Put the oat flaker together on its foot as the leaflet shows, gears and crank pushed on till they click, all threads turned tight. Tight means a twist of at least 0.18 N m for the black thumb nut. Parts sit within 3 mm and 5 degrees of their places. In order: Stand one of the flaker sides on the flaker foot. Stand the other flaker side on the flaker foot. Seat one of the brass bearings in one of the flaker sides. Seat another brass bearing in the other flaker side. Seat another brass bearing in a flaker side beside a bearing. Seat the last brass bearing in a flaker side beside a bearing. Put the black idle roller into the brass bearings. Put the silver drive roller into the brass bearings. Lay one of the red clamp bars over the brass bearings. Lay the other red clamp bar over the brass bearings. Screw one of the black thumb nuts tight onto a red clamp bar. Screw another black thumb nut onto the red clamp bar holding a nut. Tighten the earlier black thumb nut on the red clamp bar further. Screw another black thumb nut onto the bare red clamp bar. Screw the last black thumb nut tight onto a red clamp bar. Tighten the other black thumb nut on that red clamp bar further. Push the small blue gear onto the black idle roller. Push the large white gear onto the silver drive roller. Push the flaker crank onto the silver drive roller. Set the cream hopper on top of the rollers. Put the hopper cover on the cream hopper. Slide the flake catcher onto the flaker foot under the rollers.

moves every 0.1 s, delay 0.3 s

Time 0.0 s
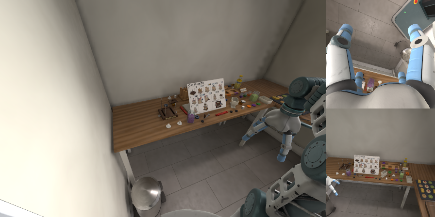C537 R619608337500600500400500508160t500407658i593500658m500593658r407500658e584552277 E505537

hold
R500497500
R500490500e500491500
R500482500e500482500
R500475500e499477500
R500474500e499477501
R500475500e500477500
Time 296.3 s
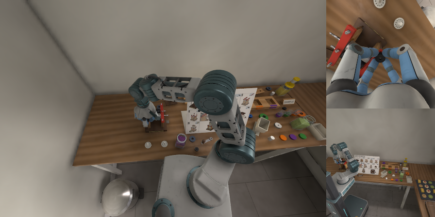C555 R476651337500600500400500508020t500480655i519500656m500519656r480500655e535559306 E510555

R501499499499553500500e502504499
R501498499500553500500
R501498498500553500500
R501499499500553501500
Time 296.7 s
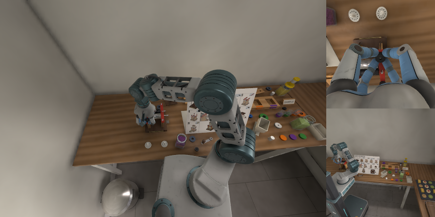C555 R476651337500600500436500577020t500480655i519500656m500519656r480500655e535559306 E510555

R501499498500553501500
R500498498500553500500i488501495r509501496
R500499499500553500500r509501496
R500499498500553500500r509501496e501503498
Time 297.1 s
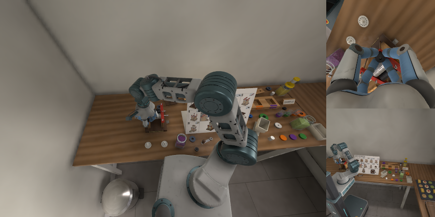C555 R476651337500600500509500600020t500480655i519500656m500519656r480500655e536560305 E510555

R500498498500553500500i489501494r510501495
R500499499500553500500i488501494r509501496
R500499499500553501500i488501494r509501496
R500498499500553501500i489501494r509501495
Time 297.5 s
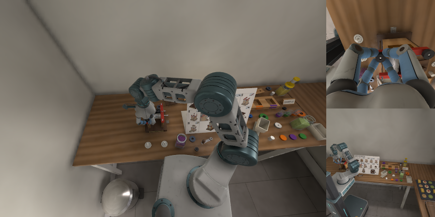C555 R476651337500600500577500564020t500480655i519500657m500519656r481500655e536560305 E510555

R500498499500552500500i488501494r509501495
R499498499500536500500e500504498
R499498499500515500500
Rt500505497i488501494r509501496
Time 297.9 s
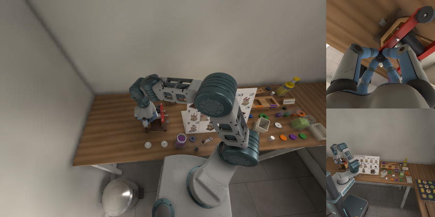C555 R476651337500600500600500492020t500480656i519500656m500519656r481500655e536560305 E510555

Ri488501494m501489495r509501496
Rt500504498i490501495m501491496r508501497
R500498499500497500500t500502499i496500498m500496498r503500498
R500498499500493500500t500499500i501500500m500501500r499500500
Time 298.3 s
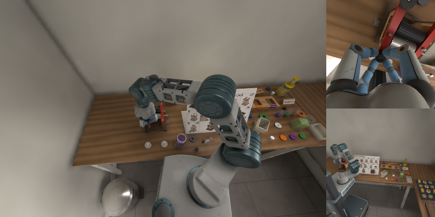C555 R476652337500600500595500469020t500480655i519500656m500519656r480500655e536562305 E510555

R500498499500477500500t500497500i503500500m500503500r497500500
R500498499500459500500
R500499500500449500500t500499500
R500500500500447500500r500500499
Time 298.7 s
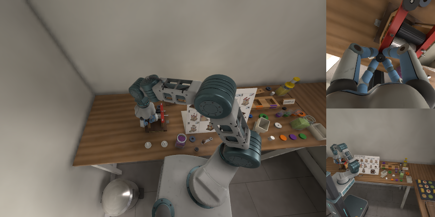C555 R476651337500600500597500477023t500478655i521500657m500520656r479500655e536562305 E510555

R500500500500447500500r501500500
R500500500500447500500i502500500m500502500r500500501
R500500500500447500500r500500501e500501500
R500500500500447500500
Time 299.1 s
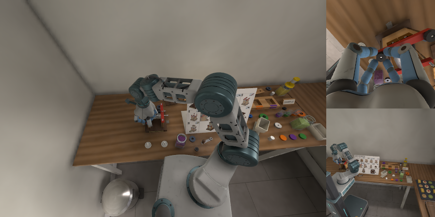C555 R476651336500600500587500548026t500477655i523500657m500522656r478500655e536560305 E510555

R500500500500447500500t500499501i501500500m500501500r499500500
R500500500500447499500t500498502i502500501m500502501r497500501
R500500500500447499500t500497501m500502501r496500501
R500500500500447500500t500498501m500502501
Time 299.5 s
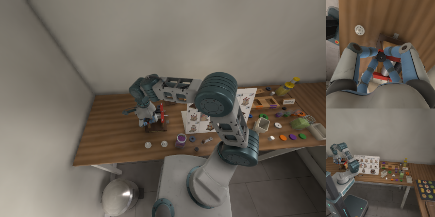C555 R476651337500600500528500596028t500477655i524500657m500524656r478500656e536560305 E510555

R500500500500447500500i501500500m500502501e501502499
R500500500500447500500i501500500
R501500500500446500500t500499500
R500500500500446500500r499500501
